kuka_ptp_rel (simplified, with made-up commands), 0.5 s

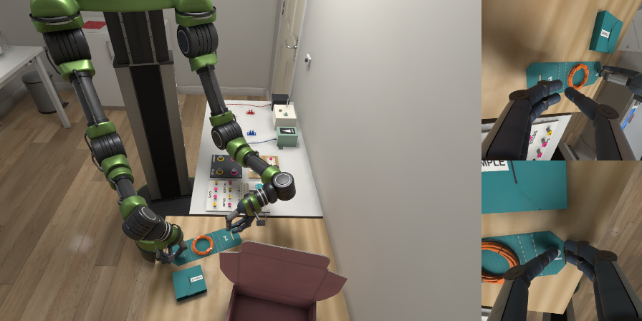R joints -19 36 58 36 -87 100, 640 29 779, 1 -5 -100, 15 -99 5, 10, tips 0 -14 146, 12 12 147, -12 12 147. L joints 23 25 72 76 -105 93, 608 248 838, 9 -56 -83, 12 -82 56, 4, tips 0 13 146, 12 -8 145, -12 -8 145. Torso joints 558. Base. Camera 1163 119 1692, -71 19 -68, 23 97 3

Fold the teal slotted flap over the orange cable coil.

R: GRIP(14.5)
R: SET_thumb({thumb_x 0.0, thumb_y 1.3, thumb_z -0.3})
L: PTP_REL {A1 -3.77, A2 -1.00, A3 -3.94, A4 6.70, A5 4.83, A6 -2.59}
L: GRIP(8.2)
L: SET_index({index_x 0.0, index_y -1.2, index_z 0.1})
L: SET_middle({middle_x 0.0, middle_y -1.0, middle_z 0.3})
